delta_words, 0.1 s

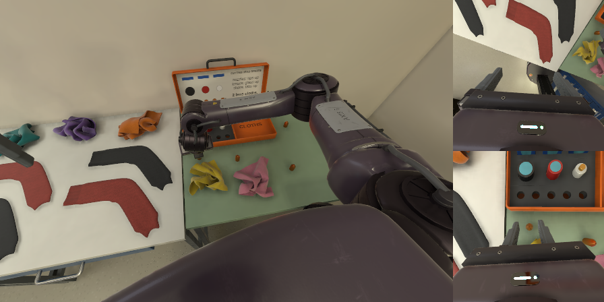R -117 566 413, -14 86 48, 96 0 27, 39. L -414 263 141, 1 100 0, 89 0 45, 110. Base. Head -26 54. Camera 639, 0 81 58, 100 0 0

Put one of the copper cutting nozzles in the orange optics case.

R down 10 close 3 L right 0 B500500500
